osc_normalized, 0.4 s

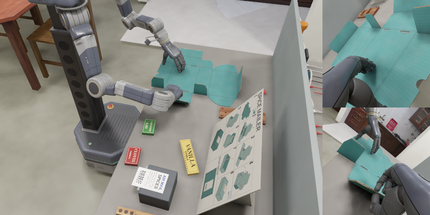R 494 -225 40, 4 33 -94, 8 94 33, 0, tips 17 35 106, 19 54 108, 7 43 74, -9 40 66, -21 39 59. L 428 59 15, 4 -1 -100, -91 42 -3, 96, tips 15 11 123, 21 -106 124, 4 -105 125, -13 -107 122, -28 -104 102. Base. Camera 698 -1132 942, -19 67 -72, 97 26 -1

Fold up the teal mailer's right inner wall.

[-0.005, 0.123, 0.081, -0.146, 0.021, -0.002, 0.99, 0.011, 0.075, -0.049, 0.021, -0.068, -0.054, 0.000, 0.000, -0.020, 0.000, 0.000, -0.020, 0.005, 0.000, -0.019, 0.000, 0.000, 0.000, 0.000, 0.000, 0.000, -0.80, 0.000, 0.000, 0.000, 0.000, 0.000, 0.000, 0.000, 0.000, 0.000, 0.000, 0.000, 0.000, 0.000, 0.000, 0.000, 0.000, 0.000, 0.000]
